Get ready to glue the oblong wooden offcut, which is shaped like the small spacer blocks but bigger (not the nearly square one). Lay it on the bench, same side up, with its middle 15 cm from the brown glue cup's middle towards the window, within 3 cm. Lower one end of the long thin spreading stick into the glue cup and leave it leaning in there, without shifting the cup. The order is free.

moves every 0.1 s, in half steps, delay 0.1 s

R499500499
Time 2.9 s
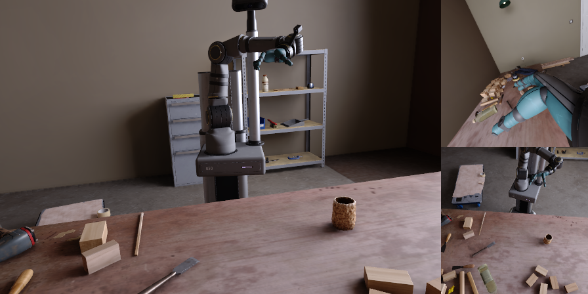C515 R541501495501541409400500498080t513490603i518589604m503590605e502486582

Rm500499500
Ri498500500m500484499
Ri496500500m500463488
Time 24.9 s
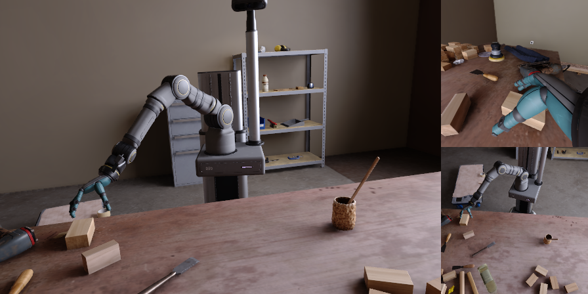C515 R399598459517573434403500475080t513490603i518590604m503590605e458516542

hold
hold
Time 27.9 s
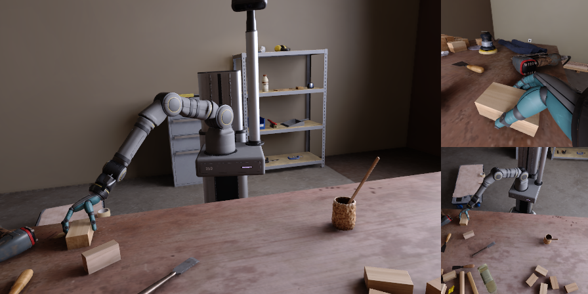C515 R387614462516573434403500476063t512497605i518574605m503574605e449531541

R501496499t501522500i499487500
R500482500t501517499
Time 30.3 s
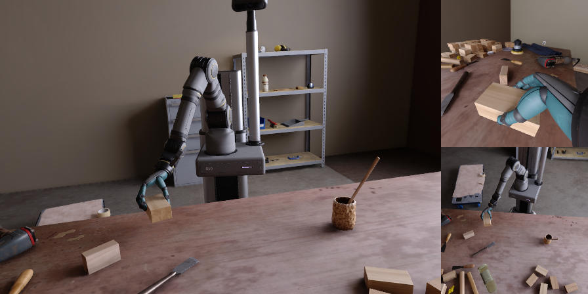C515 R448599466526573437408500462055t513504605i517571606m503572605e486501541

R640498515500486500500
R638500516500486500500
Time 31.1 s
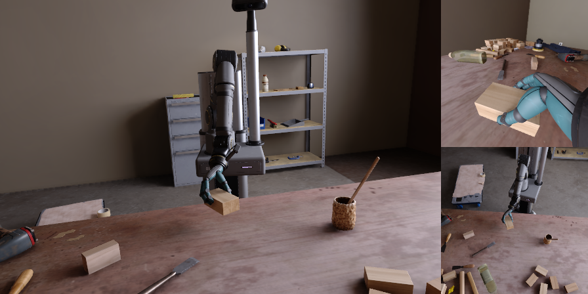C515 R500599473536573442416500446055t513504605i517571606m503572605e508496550

R638498527500484500500
R638498527500484500500
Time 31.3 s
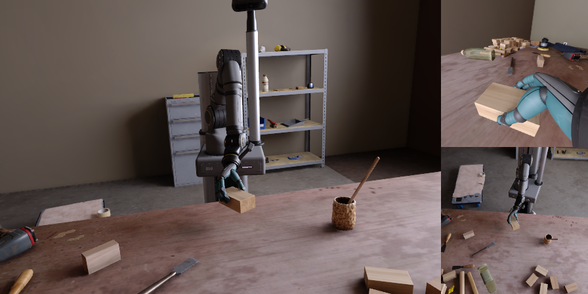C515 R512599475539573444418500443055t513504605i517571606m503572605e512496552

R636498529500484500500
R635500530500484500500t500518499m501494499
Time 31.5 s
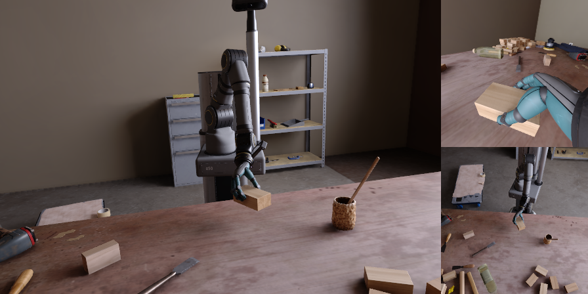C515 R522599477541573446420500440055t513504605i517572606m503572605e515496553

R635498533499484499500
R635498536501484499500
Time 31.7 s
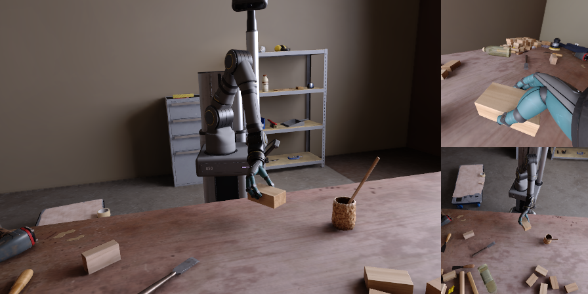C515 R533599479543573448423500436055t512504605i517572606m503572605e518497554

R635498539501484499500
R633498537501482499500
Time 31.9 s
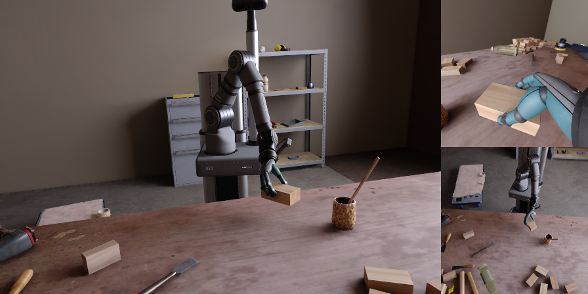C515 R545599482546573450426500433055t512504605i517572606m504573605e522498556

R633498540499482499500
R632498539499482499500
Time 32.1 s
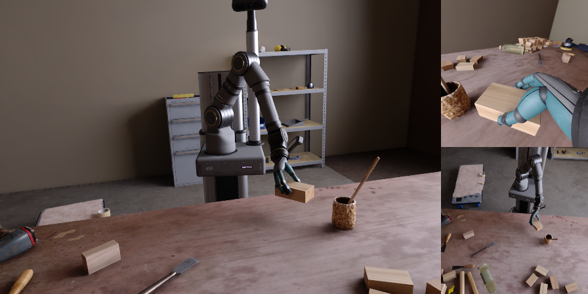C515 R560599486549574453430500428055t511504605i517571606m504573605e527499557

R633500537500484500500
R633500532500484500500
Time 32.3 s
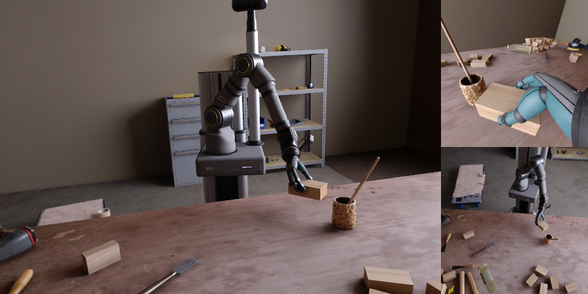C515 R569599489551573454433500425055t511504605i517571606m504573605e529500558

R637502520500482500500
R636502505500480497500t502518499m500494499
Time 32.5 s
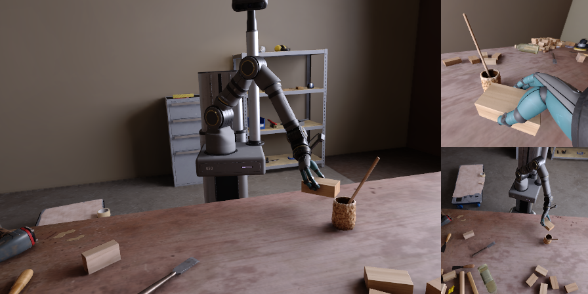C515 R581599492552574457437500423055t511504605i517571606m504573605e533503558

R631508479501480499500
R623512453501480499500
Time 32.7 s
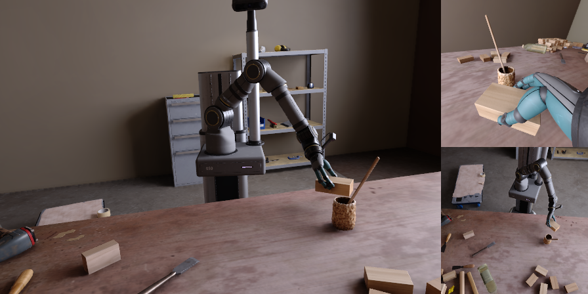C515 R596600493555573461442500418055t512504605i517572606m504573605e539509556

R607516422499482499500
R591518401499482499500
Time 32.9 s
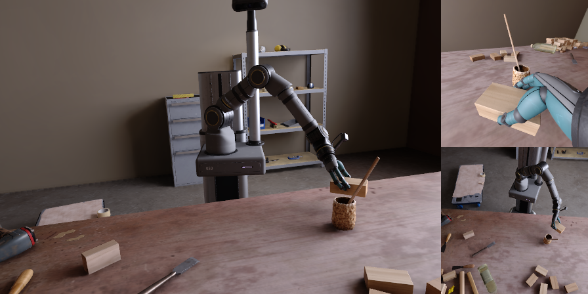C515 R607601489557574464447500415055t512504605i517572606m504573605e542516553

R572522395499486499500
R559528404499488499500
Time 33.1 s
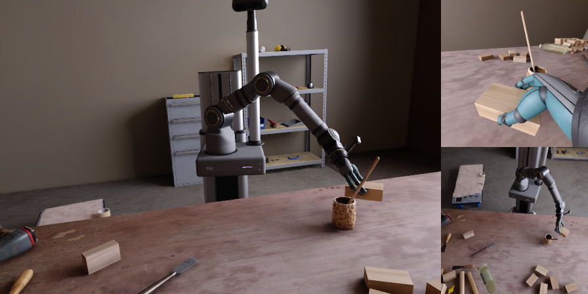C515 R615603481559574467451500413055t512504605i517572606m504573605e544524548

R539540431499492499500
R520548457499494499500t503518499
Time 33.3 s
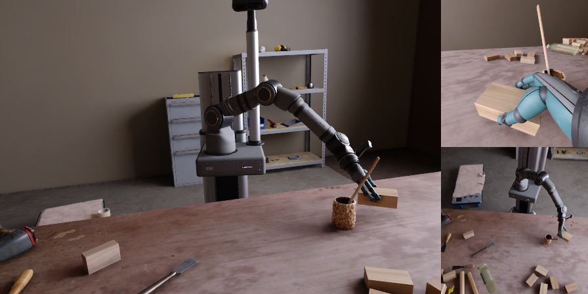C515 R620606473560574469454500411055t512504605i517572606m504573605e546532544

R506544480
R497534491
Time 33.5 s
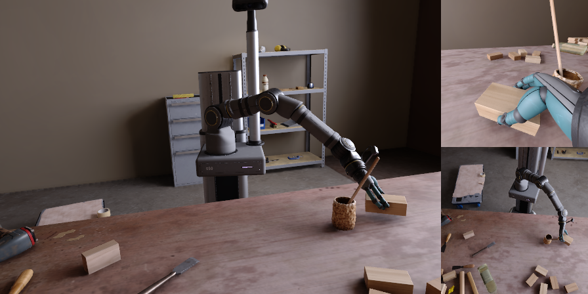C515 R622609470560574470455500411055t512504605i517572606m504573605e546536544

hold
R496508498
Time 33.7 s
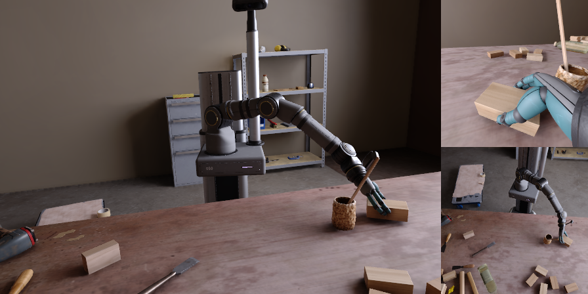C515 R622613469561573470456500410055t513504605i517572606m504572605e547539543

hold
hold
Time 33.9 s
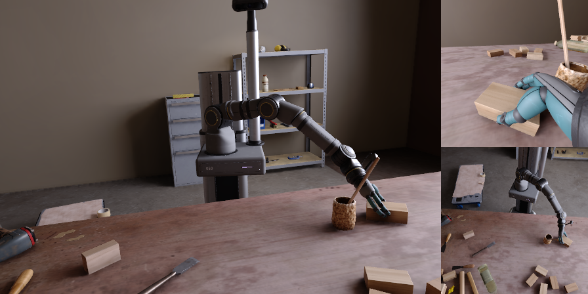C515 R622614469561573470456500410055t513504605i517572606m504572605e547540543

hold
hold
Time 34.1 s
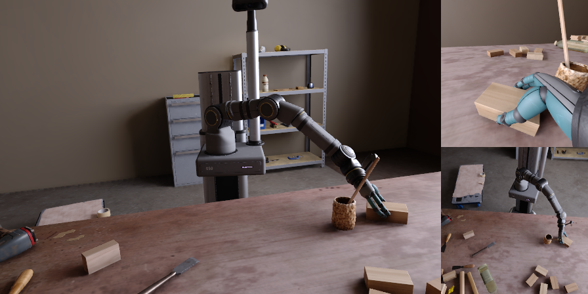C515 R622614469561573470456500410055t513504605i517572606m504572605e547540543

hold
R497496500
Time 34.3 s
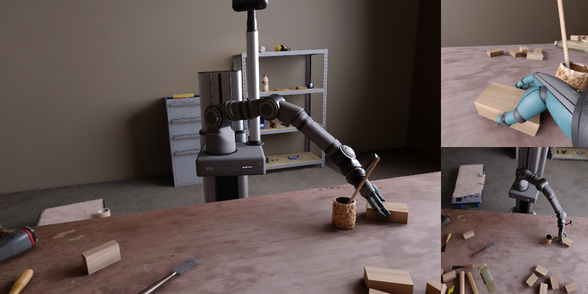C515 R622614469561573470456500410055t513504605i517572606m504572605e547540543

hold
Rt500518499
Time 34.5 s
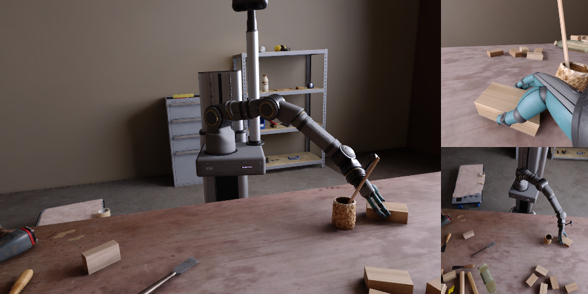C515 R622614469561573470456500410055t513504605i517572606m504572605e547540543

hold
hold
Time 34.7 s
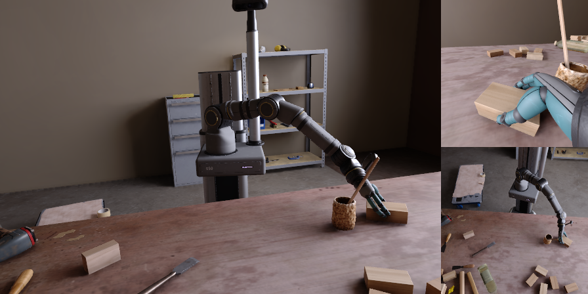C515 R622614469561573470456500410055t513504605i517572606m504572605e547539543

R497498500t501509500i500494500m500497500
R497500500t501500500i500500501m500499500
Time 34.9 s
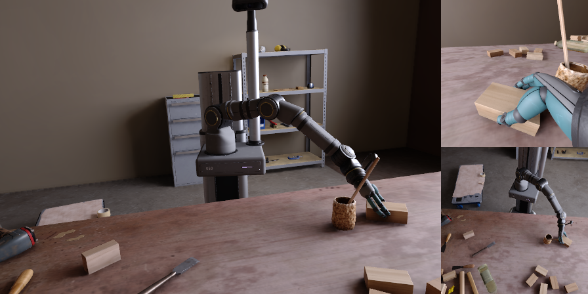C515 R622614469561573470456500410055t512504605i517572606m504573605e547539543

Rt501499500i500501500m500501500
R497496500t501499500i500502500m500502500
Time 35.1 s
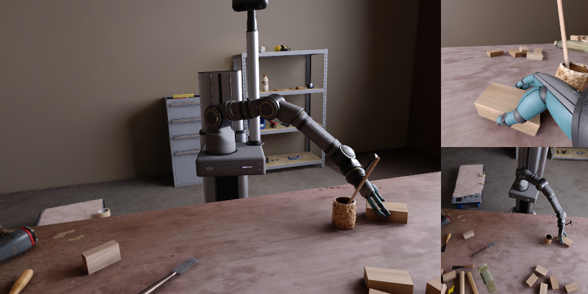C515 R622614469561573470456500410056t513503605i518572606m504573605e547539543

Rt500499501i500502500m500503500
R499490499t500498501i500503500m500503500
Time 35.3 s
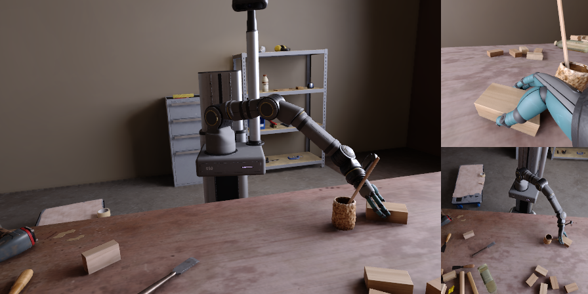C515 R622614469561573470456500410059t513502605i518573606m504574605e547540543

R497478500t500491499i500511500m500511500
R499460501t500490498m500513500
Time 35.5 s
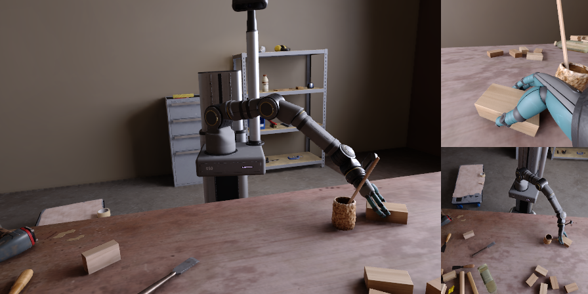C515 R622613469561573470456500410063t513500606i518576606m504576605e547539543

R497438506i500510499m500510500
R498420513e488440514
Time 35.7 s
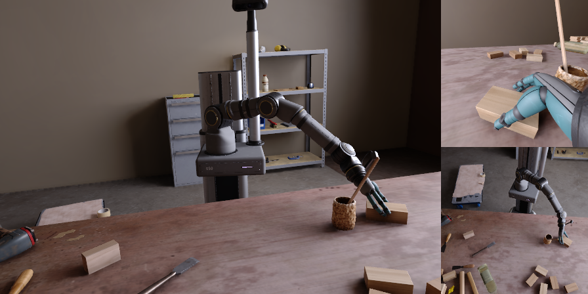C515 R622610469561573470456500410079t513493604i518585606m504586605e546535543

R493412531
R491412549
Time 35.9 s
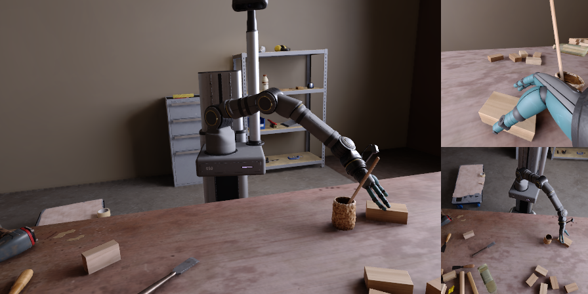C515 R622605470561573470456500410080t513491604i518586605m504588605e545532544

R486416565
R488422572
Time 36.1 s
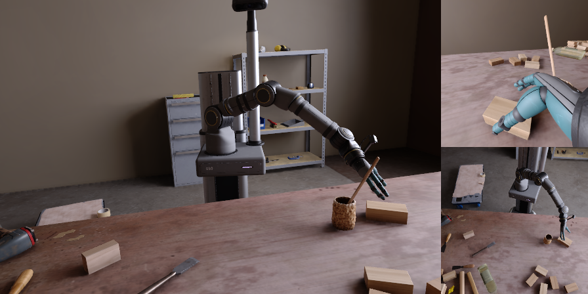C515 R621595475561573470456500410080t513491604i518588605m504588605e543521548

R488432569
R489442559
